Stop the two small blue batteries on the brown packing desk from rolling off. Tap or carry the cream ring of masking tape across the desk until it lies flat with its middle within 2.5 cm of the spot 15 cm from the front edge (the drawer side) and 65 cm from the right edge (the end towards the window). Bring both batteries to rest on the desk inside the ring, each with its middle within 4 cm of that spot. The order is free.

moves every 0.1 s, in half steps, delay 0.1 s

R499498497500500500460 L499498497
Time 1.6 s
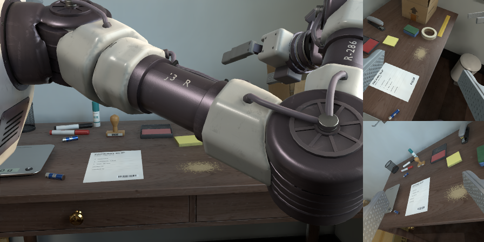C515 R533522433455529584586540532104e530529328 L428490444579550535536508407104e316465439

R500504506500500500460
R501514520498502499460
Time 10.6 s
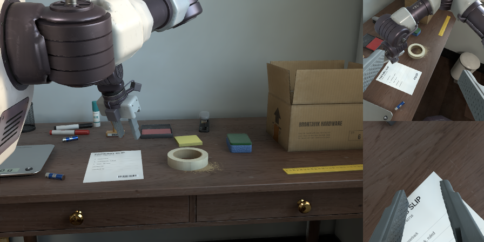C515 R459583508518590539591499459043e497488461 L416483442580550535536508407104e304466431

R402502545502504501500 L475484497
R400502546502504501500 L481486495
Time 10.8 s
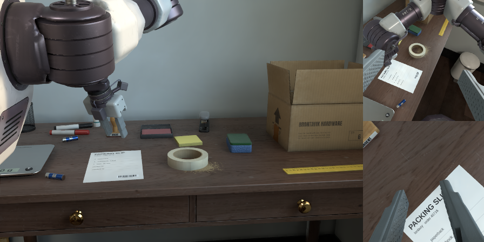C515 R452583512519590539591499458043e486489465 L414481442580550535536508407104e301467428

R404500545 L487490495
R402500545503504499500 L493492497
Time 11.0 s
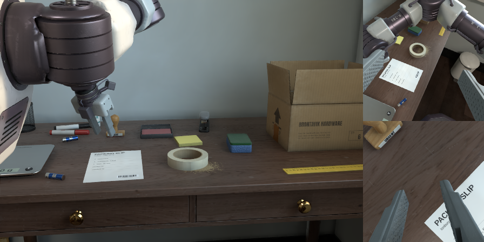C515 R442584517519590539590499456043e476491468 L411480442580550535536508407104e299467427

R402498545504504500500
R403500543
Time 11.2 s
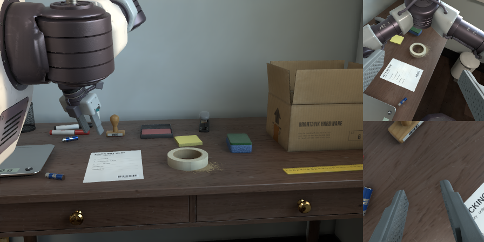C515 R430584523521590539589499455043e464493469 L410479442580550535536508407104e299467426

R409500543504502501500
R418500538502502501500
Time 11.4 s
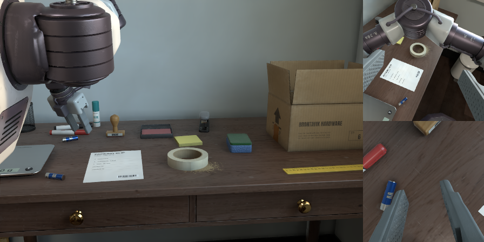C515 R420584527521589540589499454043e453495469 L410479442580550535536508407104e299467426

R436500529502502501500
R456498520
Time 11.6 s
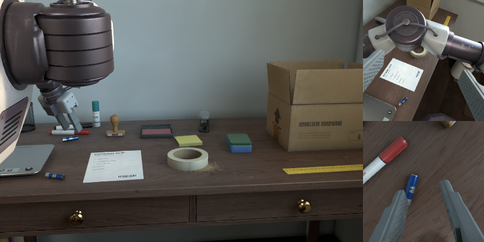C515 R412584531521589540588500453043e441498467 L410479442580550535536508407104e299467426

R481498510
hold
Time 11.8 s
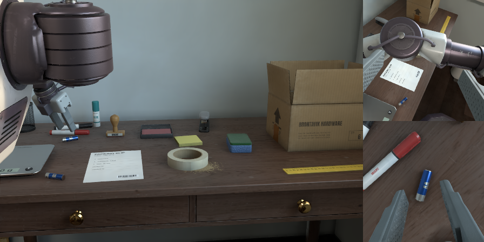C515 R408585533521589540588500453043e434500465 L410479442580550535536508407104e299467426

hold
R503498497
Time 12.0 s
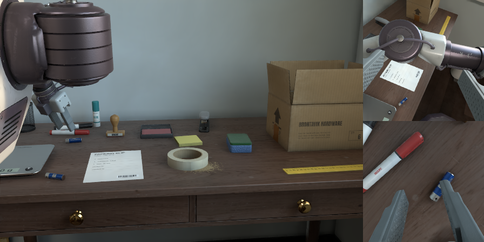C515 R407584533521589540588500453043e432501465 L410479442580550535536508407104e299467426

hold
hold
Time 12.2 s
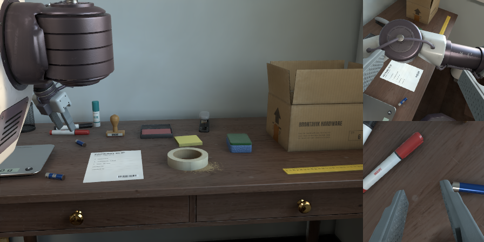C515 R407584533521589540588500453043e432501465 L410479442580550535536508407104e299467426

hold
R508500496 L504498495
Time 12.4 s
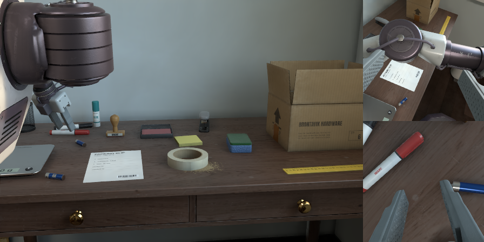C515 R407584533521589540588500453043e432501465 L410479442580550535536508407104e299467426

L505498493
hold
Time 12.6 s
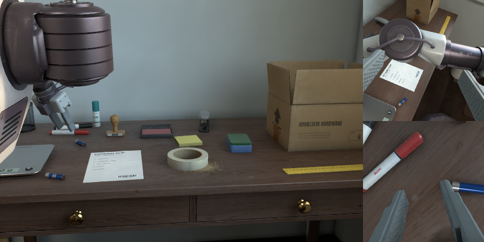C515 R408585533521589540588500453043e433501465 L410479442580550535536508407104e299467426

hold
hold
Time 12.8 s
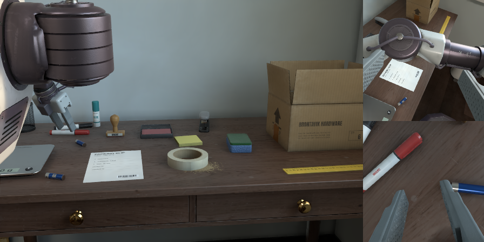C515 R408585533521589540588500453043e433501465 L410479442580550535536508407104e299467426

R512490492500500500486
R521486484500498500500
R528488483500488500500
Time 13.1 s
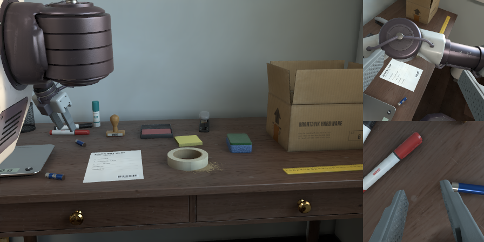C515 R408584533521589540588500453043e434500465 L410479442580550535536508407104e299467426

R526496482500476500500
R521500484498466499500
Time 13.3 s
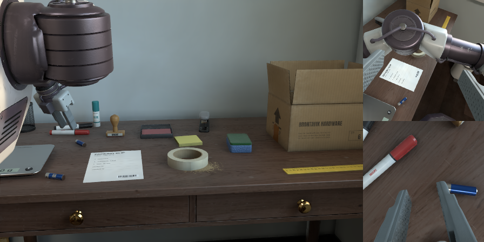C515 R411583531520589541590500456031e439498467 L410479442580550535536508407104e299467426

R513500488497462501500
R508500490497460501500
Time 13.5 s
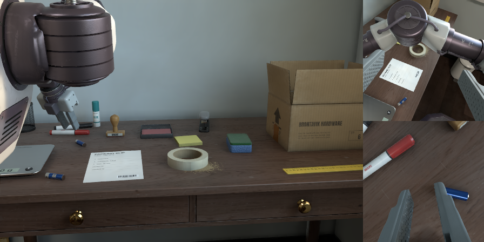C515 R413583530517589542593500463029e447496468 L410479442580550535536508407104e299467426

R510500491499458502500
R511500489499458502500
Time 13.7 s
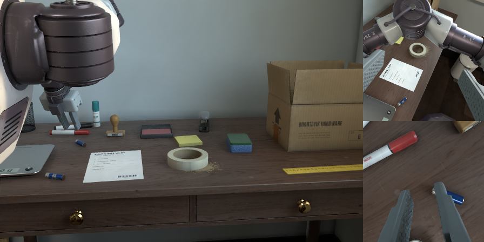C515 R414583529510589544598500479029e453494469 L410479442580550535536508407104e299467426

R512500490497458501500
R511500489498458499500
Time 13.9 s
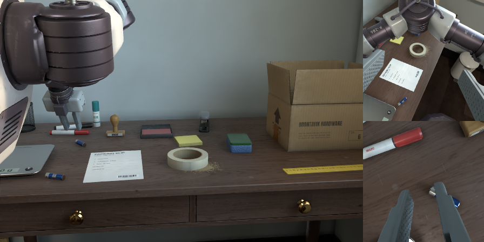C515 R414583528503590544600500494029e460493469 L410479442580550535536508407104e299467426

R511500489498458499500
R511500487498460499500
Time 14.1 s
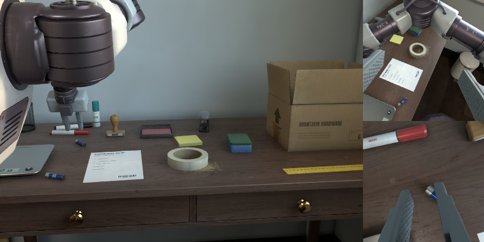C515 R415584527497590544600500508029e465492469 L410479442580550535536508407104e299467426

R511500487497460501500e544492495
R511500487499458502500
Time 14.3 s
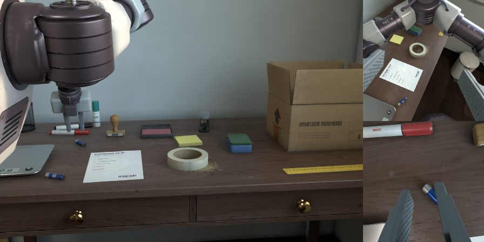C515 R416584526492590543598499519029e470492468 L410479442580550535536508407104e299467426

R511500489500458500500
R511502487498458499500
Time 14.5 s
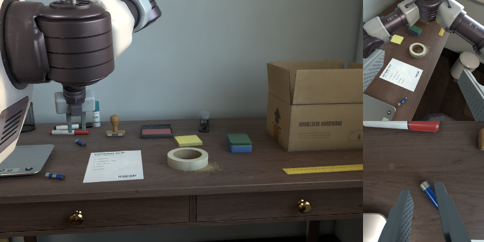C515 R417584525485590540593500536029e475490468 L410479442580550535536508407104e299467426

R509500486498460499500
R514500486498462499500
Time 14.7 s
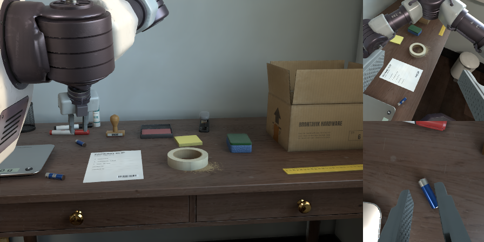C515 R418584524479591537587500549029e478490467 L410479442580550535536508407104e299467426

R514500486500468500500
R510500491500480500500
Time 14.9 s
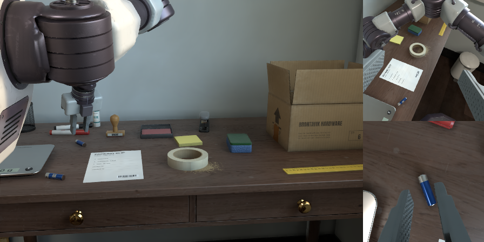C515 R419584523475591534580500560029e482490466 L410479442580550535536508407104e299467426

hold
R501498498
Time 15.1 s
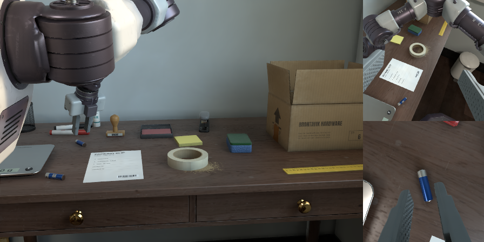C515 R420585522472591531574500567029e484490466 L410479442580550535536508407104e299467426

hold
hold
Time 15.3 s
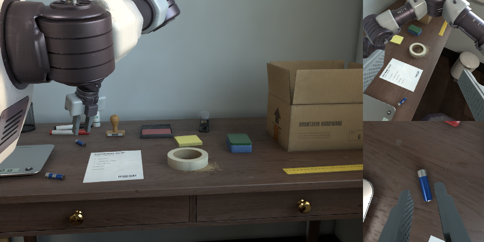C515 R420585522472591531574500567029e484490466 L410479442580550535536508407104e299467426

R497514501
R494530504
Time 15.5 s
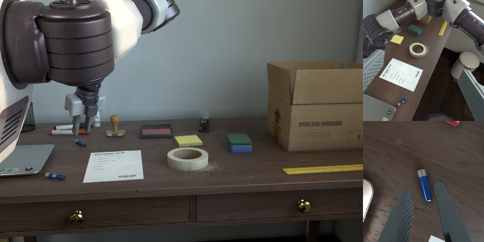C515 R420585522472591531574500567029e484490466 L410479442580550535536508407104e299467426

R491542507
R490540509
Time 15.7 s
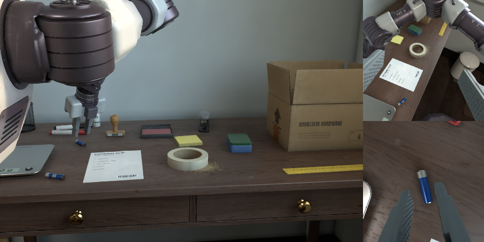C515 R420587522472591531574500567029e483492466 L410479442580550535536508407104e299467426

R491530507
R493522506500500500480
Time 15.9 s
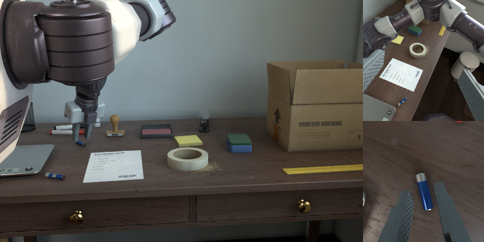C515 R419592523472591531574500567029e481495467 L410479442580550535536508407104e299467426

R497512503
R499506502
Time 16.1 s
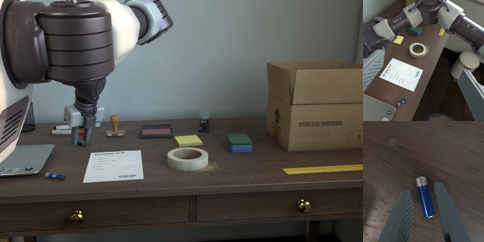C515 R418594524472591531574500567027e480497468 L410479442580550535536508407104e299467426

hold
R501500498
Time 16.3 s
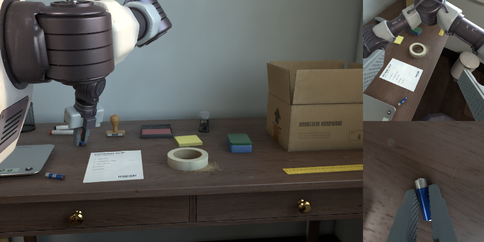C515 R418595525472591531574500567014e479498468 L410479442580550535536508407104e299467426

hold
hold
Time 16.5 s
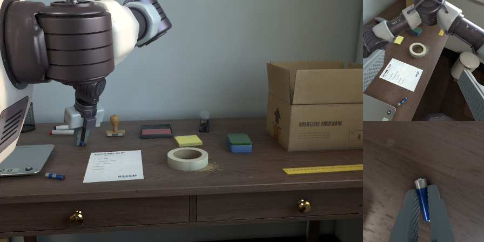C515 R418595525472591531574500567013e479498468 L410479442580550535536508407104e299467426

R501484498
R503464497499502502500
R521442491501506503500
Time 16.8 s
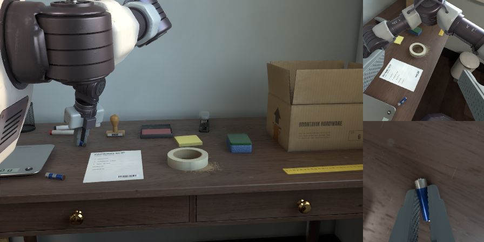C515 R418595525472591531574500567013e479498468 L410479442580550535536508407104e299467426

R542436479500512500500e540452483
R571450469500522500500e558454477
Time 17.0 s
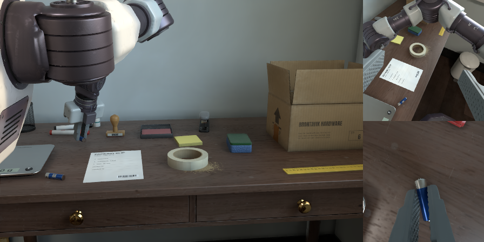C515 R419590524472591531575500566013e482494467 L410479442580550534536508407104e299467426

R592472460500530500500e570470473
R603492453500534500500e582490469
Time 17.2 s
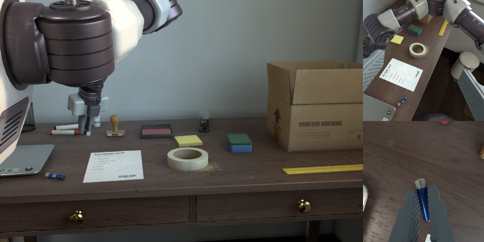C515 R425584522474591533579500561013e487489465 L410479442580550535536508407104e299467426

R605500454498532499500e578498467
R605504454498532499500e575500464
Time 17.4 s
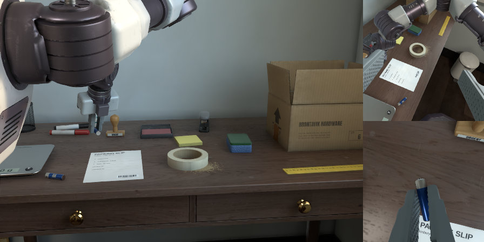C515 R435583517478591536586500551013e496487461 L410479442580550535536508407104e299467426

R602502455500534500500e579514461
R603502453500534500500e578522457
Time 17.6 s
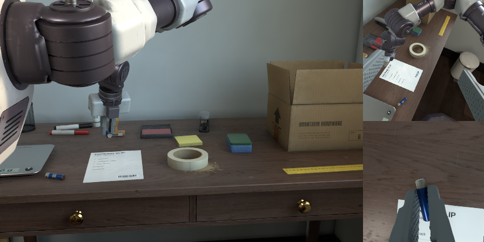C515 R445583513482591538591500542013e504487457 L411479442580550534536508407104e299467426

R605502452500534500500
R605502454500534500500
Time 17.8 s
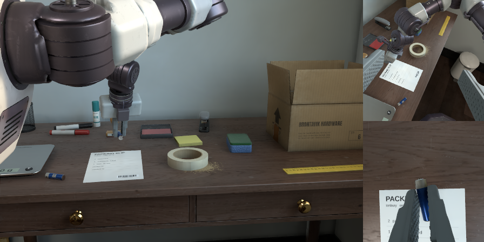C515 R455584508487591540595500531013e512489453 L410479442580550534536508407104e299467426

R603502453498534499500
R601502452498532499500
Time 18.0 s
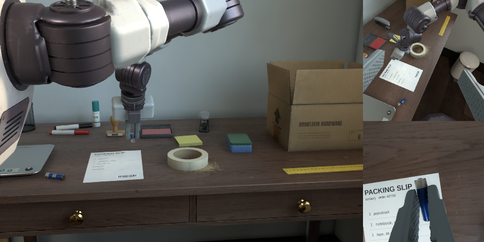C515 R466584503491591542598501519013e520490447 L411479442580550534536508407104e299467426

R603502453500532500500e564524438
R601502452500534500500e560524435
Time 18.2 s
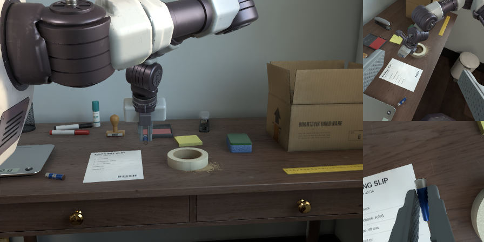C515 R476584499496591541600501508013e526491441 L411479442580550534536508407104e299467426

R601502452500534500500
R596500455501528498500
